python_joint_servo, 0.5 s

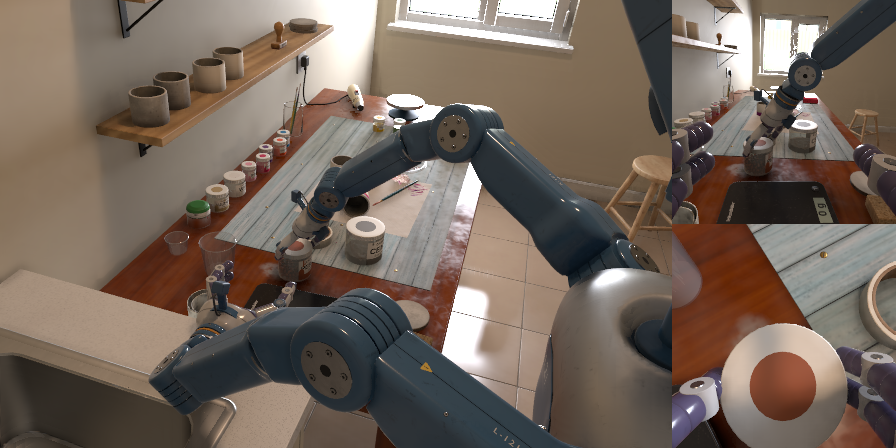R joints 122 30 72 -38 -20 120, 694 -499 68, 44 -20 -87, -45 -89 -2, 71, tips 0 -46 145, 12 42 147, -12 42 147. L joints 112 -19 64 107 -82 -45, 631 -168 229, 0 -100 0, -100 0 0, 98, tips 0 58 145, 12 -57 147, -12 -57 146. Torso joints 640. Camera 293 522 832, 24 -81 -53, -95 -32 5
right.servo_j([2.134, 0.529, 1.255, -0.670, -0.346, 2.093])
right.gripper.move(0.071)
right.move_thumb(0.000, -0.046, 0.145)
right.move_index(0.012, 0.042, 0.147)
right.move_middle(-0.012, 0.042, 0.147)
left.servo_j([1.953, -0.330, 1.116, 1.870, -1.428, -0.778])
left.gripper.move(0.098)
left.move_thumb(0.000, 0.058, 0.145)
left.move_index(0.012, -0.057, 0.147)
left.move_middle(-0.012, -0.057, 0.146)
torso.move(0.640)

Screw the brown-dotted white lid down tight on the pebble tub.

right.servo_j([2.133, 0.532, 1.255, -0.663, -0.345, 2.088])
right.gripper.move(0.096)
right.move_thumb(0.000, -0.058, 0.145)
right.move_index(0.012, 0.056, 0.147)
right.move_middle(-0.012, 0.055, 0.147)
left.gripper.move(0.099)
left.move_middle(-0.012, -0.058, 0.146)
